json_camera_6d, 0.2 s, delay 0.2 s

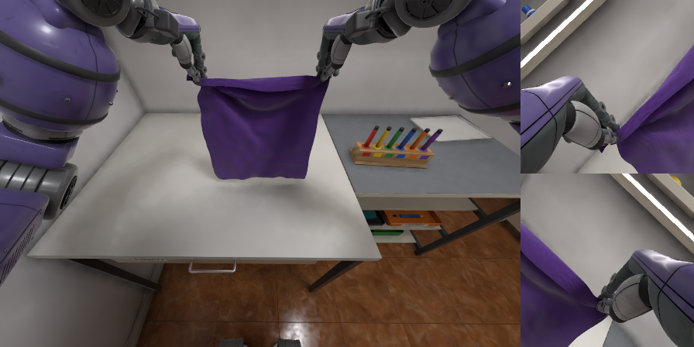R 144 -220 385, 0 36 93, -29 -89 35, 0, tips 18 44 123, 22 55 127, 4 47 125, -13 47 121. L -139 -221 387, 0 36 93, -29 89 -34, 0, tips 15 -39 125, 24 -51 126, 7 -51 125, -11 -43 56. Base. Head 0 49. Camera 1327, 0 -66 -75
{"right": {"position": [0.144, -0.220, 0.385], "rotation": [-0.958, 0.268, -0.099, -0.286, -0.894, 0.346], "gripper": 0.000, "thumb": [0.018, 0.044, 0.123], "index": [0.022, 0.055, 0.127], "middle": [0.004, 0.047, 0.125], "ring": [-0.013, 0.047, 0.121]}, "left": {"position": [-0.139, -0.221, 0.387], "rotation": [0.957, 0.269, -0.106, -0.289, 0.894, -0.341], "gripper": 0.000, "thumb": [0.015, -0.039, 0.125], "index": [0.024, -0.051, 0.126], "middle": [0.007, -0.051, 0.125], "ring": [-0.011, -0.043, 0.056]}, "base": [0.000, 0.000, 0.000], "head": [0.002, 0.850]}

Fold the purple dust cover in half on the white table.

{"right": {"position": [0.145, -0.268, 0.423], "rotation": [-0.968, 0.239, -0.075, -0.251, -0.925, 0.287], "gripper": 0.000, "thumb": [0.022, 0.085, 0.096], "index": [0.019, 0.024, 0.110], "middle": [0.006, 0.033, 0.116], "ring": [-0.013, 0.047, 0.122]}, "left": {"position": [-0.138, -0.270, 0.425], "rotation": [0.983, 0.171, -0.064, -0.183, 0.939, -0.292], "gripper": 0.000, "thumb": [0.023, -0.086, 0.095], "index": [0.016, -0.026, 0.113], "middle": [0.003, -0.029, 0.111], "ring": [-0.011, -0.043, 0.056]}, "base": [0.000, 0.000, 0.000], "head": [0.002, 0.850]}
